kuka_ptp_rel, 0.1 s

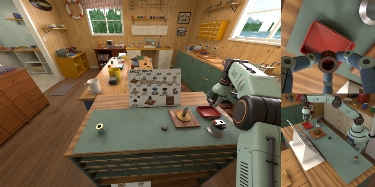R joints 31 37 44 6 89 -121, 533 -305 111, 1 0 -100, -1 100 0, 30, tips 0 -22 145, 20 12 146, -21 12 146. Torso joints 155. Base. Head -2 34. Camera 70 206 523, 82 -3 -57, -4 -100 0

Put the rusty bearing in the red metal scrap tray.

PTP_REL {A1 -0.02, A2 0.09, A3 0.35, A4 0.00, A5 -0.44, A6 -0.02}
GRIP(15.8)
